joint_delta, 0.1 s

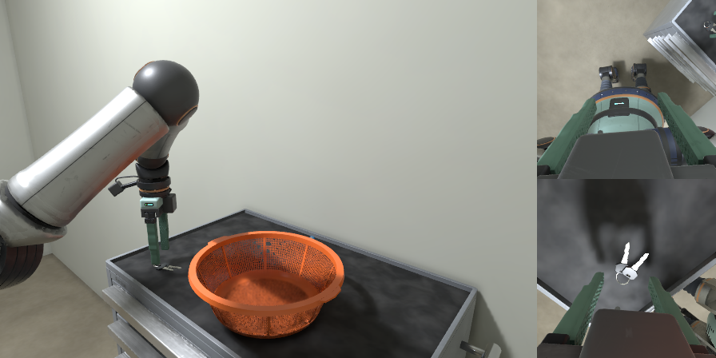R joints -23 134 9 112 -56 61 -61, 381 -350 44, -1 0 -100, -100 7 1, 58. L joints 160 -4 -110 60 -18 109 -117, 282 -40 374, 0 0 -100, 0 -100 0, 80. Torso joints 354. Camera -359 -557 426, 96 -5 -28, -5 -100 0

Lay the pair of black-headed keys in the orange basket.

R473499493507482466521500
